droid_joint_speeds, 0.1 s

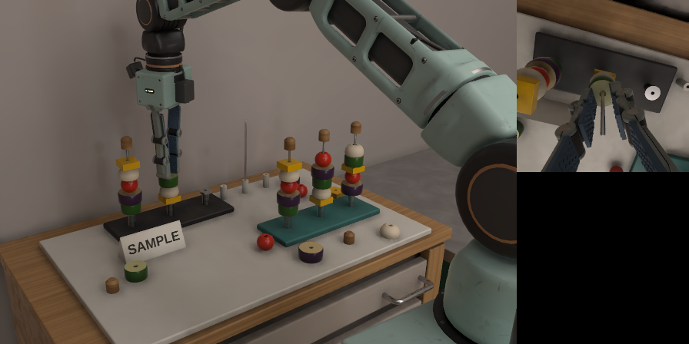R joints -4 55 5 52 -4 71 -25, 692 80 127, 2 1 -100, 55 -84 0, 20. Torso joints 435. Base. Camera -242 476 517, 78 -50 -37, -54 -84 0

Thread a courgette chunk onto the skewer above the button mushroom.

[0.30, -0.50, 0.01, 0.86, 0.10, -0.46, -0.05, 0.60, 0.001, 0.000, 0.000, 0.00]
